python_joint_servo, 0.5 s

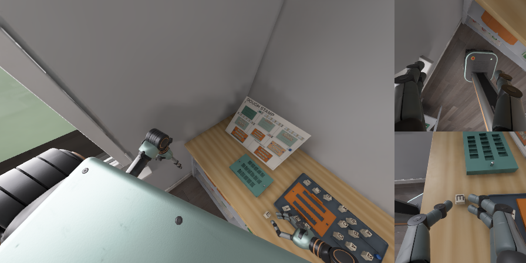R joints -34 41 92 96 -45 -5, 294 -323 64, 35 60 -72, 86 -51 0, 28, tips 0 -23 145, 12 22 146, -12 22 146. L joints -17 17 122 17 -104 99, 321 290 154, 0 0 -100, 0 -100 0, 126, tips 0 75 145, 12 -74 147, -12 -74 147. Torso joints 892. Base. Camera 118 28 844, 54 23 -81, 39 -92 0
right.servo_j([-0.598, 0.716, 1.597, 1.675, -0.794, -0.079])
right.gripper.move(0.028)
right.move_thumb(0.000, -0.023, 0.145)
right.move_index(0.012, 0.022, 0.146)
right.move_middle(-0.012, 0.022, 0.146)
left.servo_j([-0.292, 0.302, 2.132, 0.299, -1.817, 1.735])
left.gripper.move(0.126)
left.move_thumb(0.000, 0.075, 0.145)
left.move_index(0.012, -0.074, 0.147)
left.move_middle(-0.012, -0.074, 0.147)
torso.move(0.892)
base.move(0.000, 0.000, 0.000)

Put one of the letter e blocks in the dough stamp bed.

right.servo_j([-0.569, 0.661, 1.819, 1.016, -0.940, 0.492])
right.gripper.move(0.029)
right.move_thumb(0.000, -0.023, 0.146)
right.move_index(0.012, 0.023, 0.146)
